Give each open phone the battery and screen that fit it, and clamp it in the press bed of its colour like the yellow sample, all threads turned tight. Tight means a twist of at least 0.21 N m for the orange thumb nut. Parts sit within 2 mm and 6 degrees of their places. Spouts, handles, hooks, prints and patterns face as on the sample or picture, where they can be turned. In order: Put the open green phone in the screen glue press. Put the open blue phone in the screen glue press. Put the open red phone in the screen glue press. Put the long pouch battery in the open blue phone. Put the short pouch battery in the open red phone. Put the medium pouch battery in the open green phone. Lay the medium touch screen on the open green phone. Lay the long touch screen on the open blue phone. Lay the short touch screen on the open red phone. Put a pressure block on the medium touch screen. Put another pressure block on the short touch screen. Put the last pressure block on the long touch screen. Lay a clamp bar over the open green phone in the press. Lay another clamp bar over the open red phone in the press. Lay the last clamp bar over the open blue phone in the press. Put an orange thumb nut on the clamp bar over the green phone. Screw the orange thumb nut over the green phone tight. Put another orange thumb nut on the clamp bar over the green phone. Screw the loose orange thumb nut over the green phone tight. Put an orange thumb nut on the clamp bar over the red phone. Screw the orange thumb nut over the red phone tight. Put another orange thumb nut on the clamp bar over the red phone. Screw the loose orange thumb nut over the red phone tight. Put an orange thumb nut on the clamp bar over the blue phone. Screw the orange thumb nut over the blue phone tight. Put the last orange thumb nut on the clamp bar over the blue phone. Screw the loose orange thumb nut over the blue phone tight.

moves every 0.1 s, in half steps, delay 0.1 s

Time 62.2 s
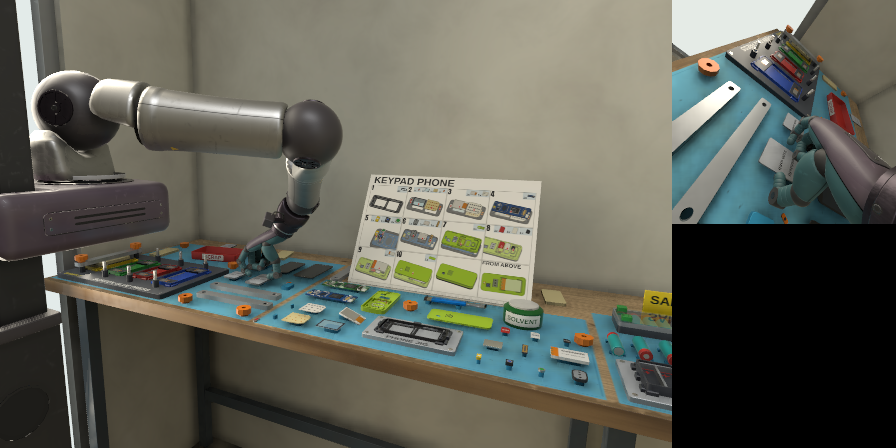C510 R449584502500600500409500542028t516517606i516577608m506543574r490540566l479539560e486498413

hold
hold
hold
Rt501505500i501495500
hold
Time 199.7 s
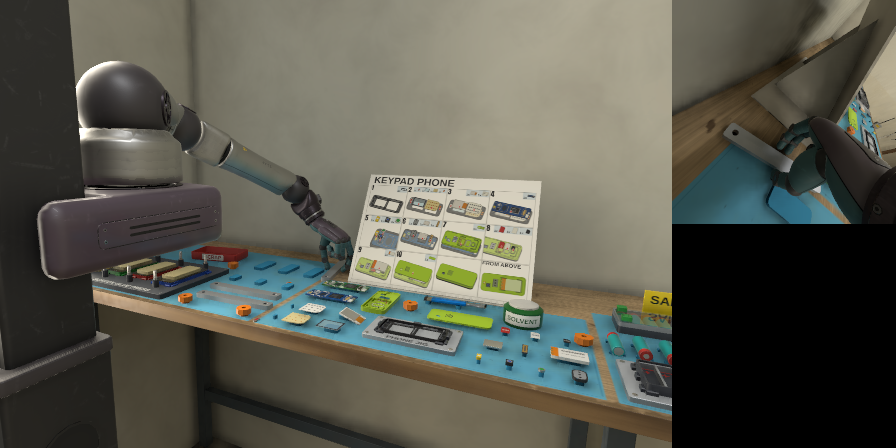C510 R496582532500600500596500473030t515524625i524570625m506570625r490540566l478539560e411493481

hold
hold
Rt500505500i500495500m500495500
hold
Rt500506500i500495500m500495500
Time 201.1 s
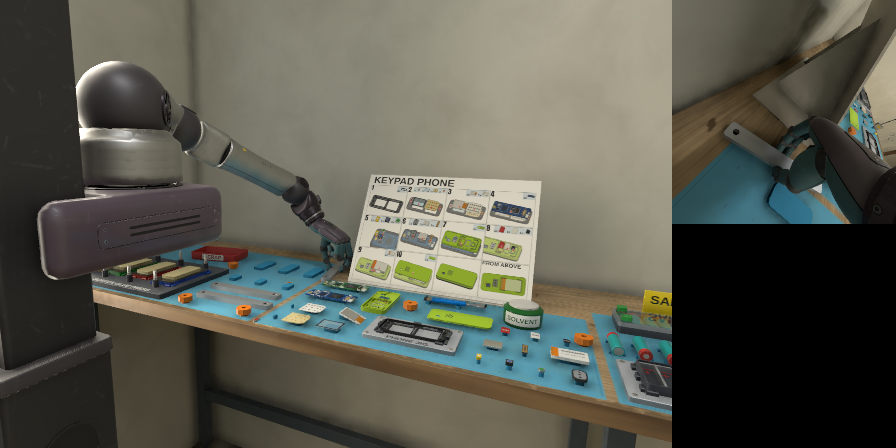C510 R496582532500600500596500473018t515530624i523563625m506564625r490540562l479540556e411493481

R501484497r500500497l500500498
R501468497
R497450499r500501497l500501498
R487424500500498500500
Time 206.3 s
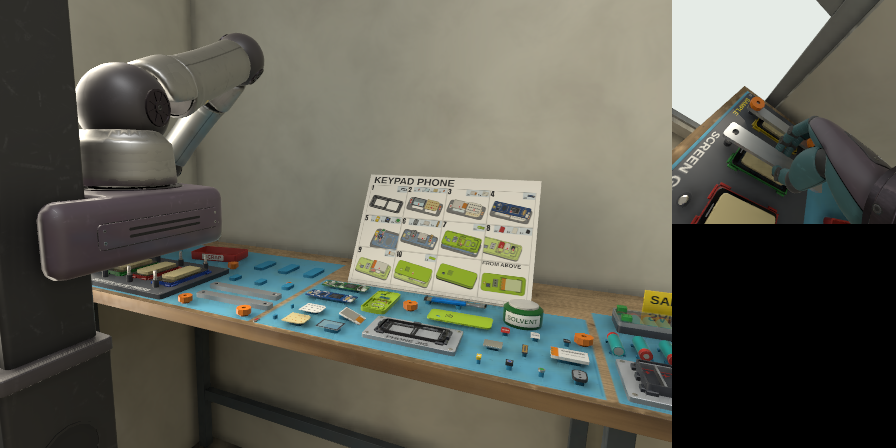C510 R363567520500600500409500542018t515530624i524563625m507564625r490543556l478542551e447459473

hold
hold
R501498497500500500500
hold
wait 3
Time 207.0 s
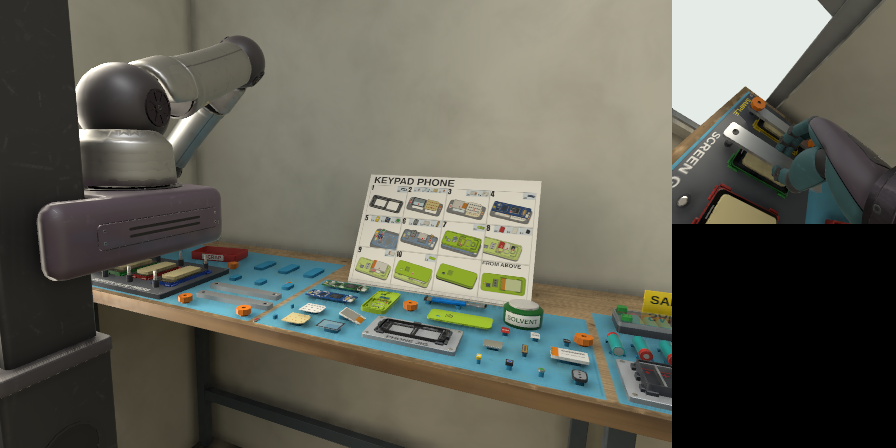C510 R363568520499600500409500542018t515530624i524563625m507564625r490543556l478542551e447460474

R499498498
R497500499
R498504501
R499508498
R501510497
R501512497
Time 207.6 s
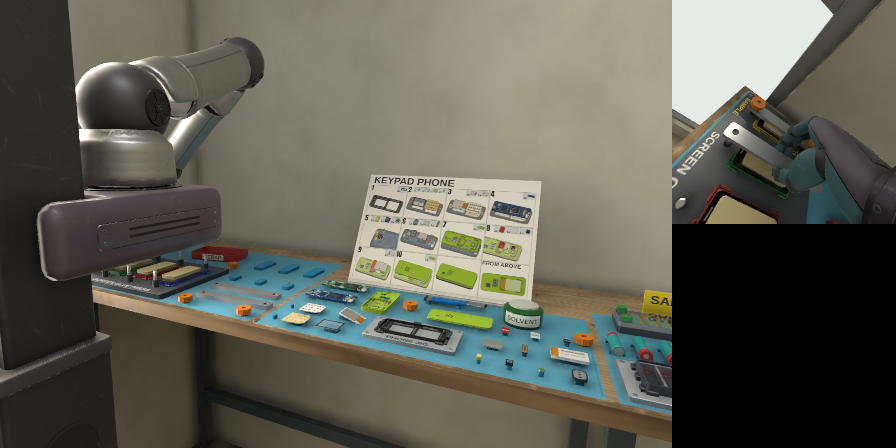C510 R362569521499600500409500542018t515530624i524563625m507564625r490543556l478542551e447461474

R501510497
R501510497500502500500
R501510497
R501512497
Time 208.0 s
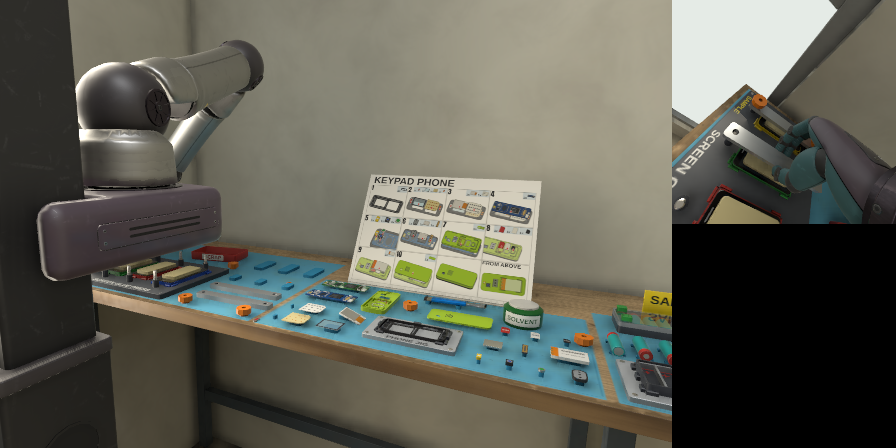C510 R362570521499600500409500542018t515530624i524563625m507564625r490543556l478542551e446462474

R501514497
R501514497
R501514497502498499500
R501512497
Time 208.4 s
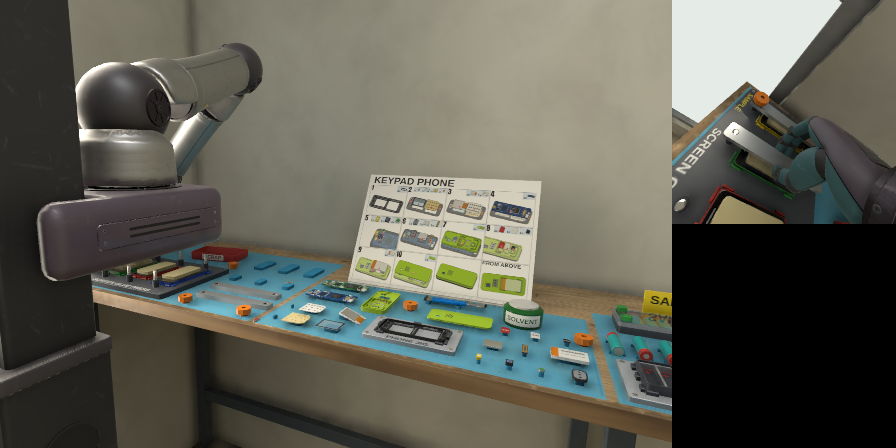C510 R362573520499600500410500543018t515530624i524563625m507564625r490543556l478542551e446463475

R501510497
R501508497500500500500
hold
hold
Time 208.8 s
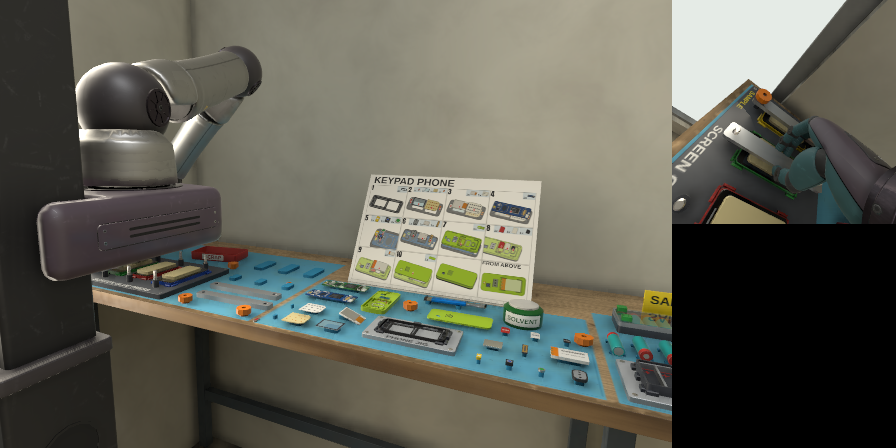C510 R362575520500600500409500542018t515530624i524563625m507564625r490543556l478542551e445465476

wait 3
Rt502513496i499493498m499494498
R501494497t500503500i500498500m500499500
R501488497t500498500i500502500m500502500
R501478497t500497500i500504500m500504500
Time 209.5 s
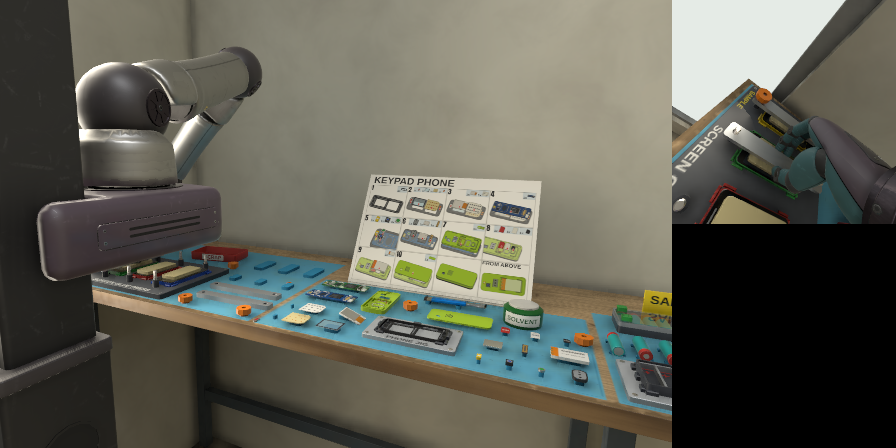C510 R362575520500600500409500542020t515528625i524564626m506564625r490543556l478542551e445465476

R507456492500504500500t500495500i500506500m500505500r500500501l500500501
R517436484500514500500t500496500m500504500r500498503l500498504
R531436471500538500500r500497504l500499503
R546448455499564498500r500497505l501498505
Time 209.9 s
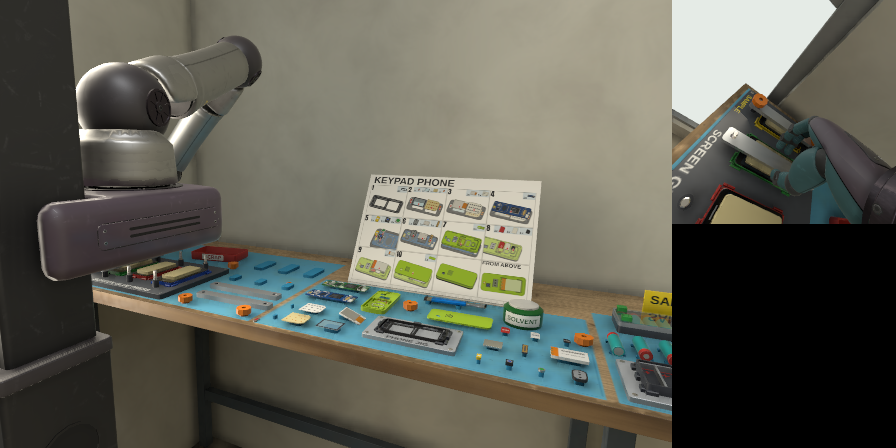C510 R364569519500600500411500545030t515524625i524570626m506569625r490542558l478540553e445460474

R554464449499586498500r500499506l500500503
R557472452500598500500l500500503
R560478457503602501500r500501503l500500502
R560482462504604500500
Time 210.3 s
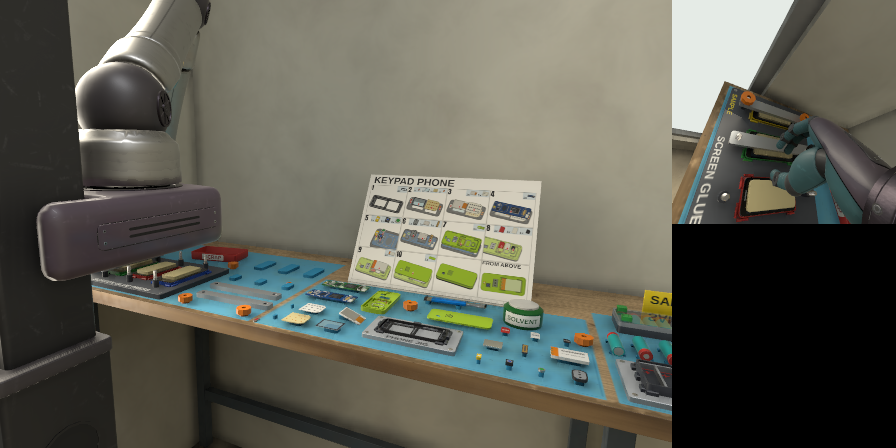C510 R370564511500600498437502578031t515523625i524570626m506570625r490540565l478540557e423437463

R561488461504604498500r500500501
R559490460503604497500l501500501
R561494455503604497500
R559496451501600497500
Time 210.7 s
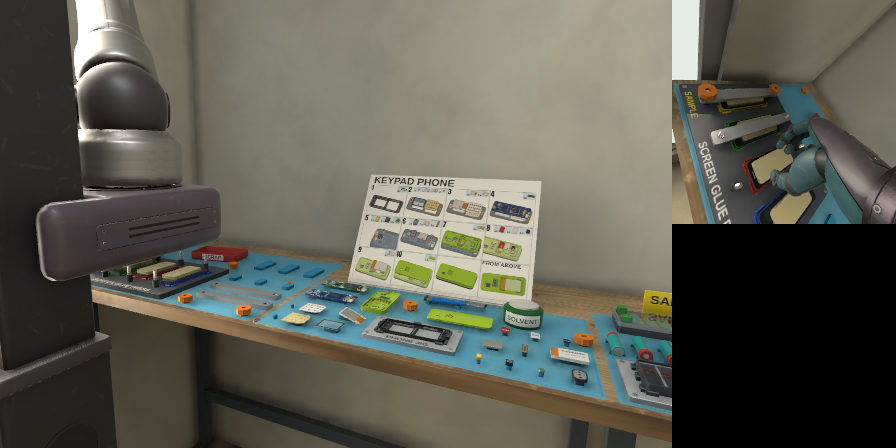C510 R380563506499600499487501599031t515523625i524570626m506570625r490540566l479540559e393429448

R555496451502590499500
R546496457502574499500
R531496471502550499500
R517498484
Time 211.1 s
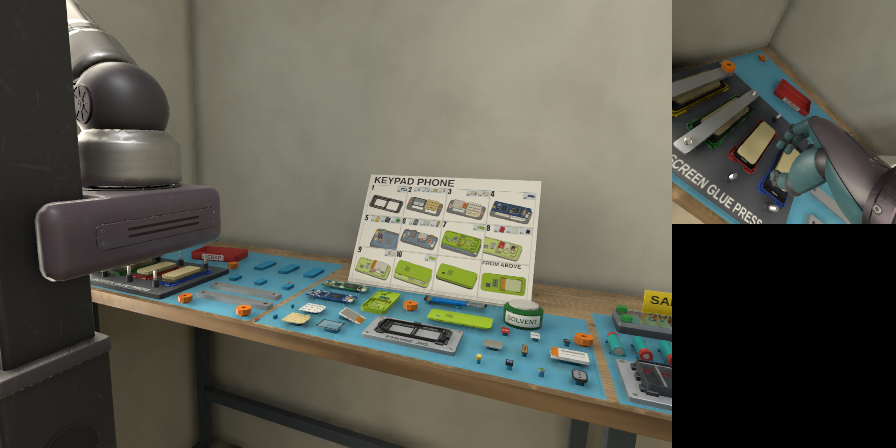C510 R388562499499600500533501595031t515523625i524570626m506570625r490540566l479540559e369434430

hold
hold
hold
hold
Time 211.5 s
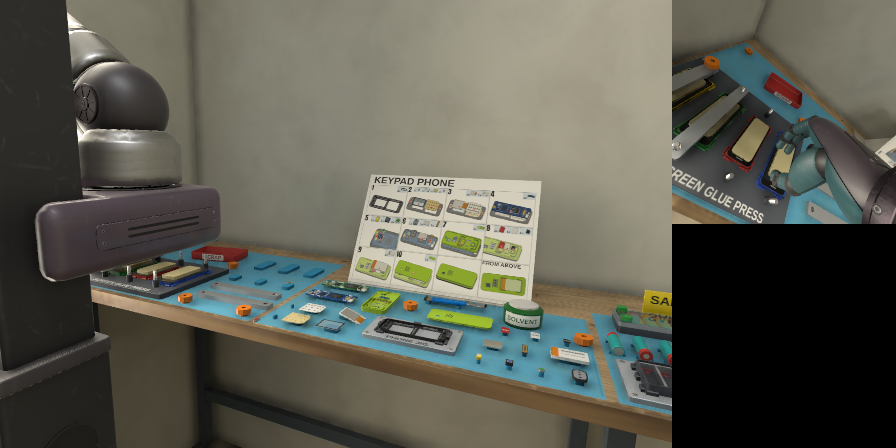C510 R389562498499600500540500592031t515523625i524570626m506570625r490540566l479540559e362439423

R501500497
hold
B500496500
B499487500
B498472500
